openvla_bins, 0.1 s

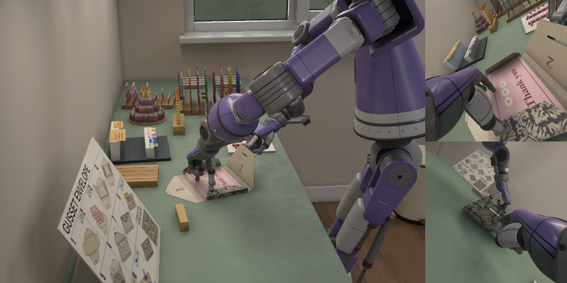R 137 54 1718, -27 94 18, -79 -11 -60, 0, tips 33 78 94, 29 109 122, 5 40 64, -10 38 59. L -25 121 1591, 3 94 34, 49 29 -82, 50, tips 15 -2 124, 15 -91 126, 6 -44 74, -10 -40 66. Base. Camera 730, -1 -93 -37

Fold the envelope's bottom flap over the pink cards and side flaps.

126 138 131 128 128 128 0 128 128 128 128 128 128 128 128 128 128 128 128 128 128 128 128 128 128 95 128 128 128 128 128 128 128 128 128 128 128 128 128 128 128
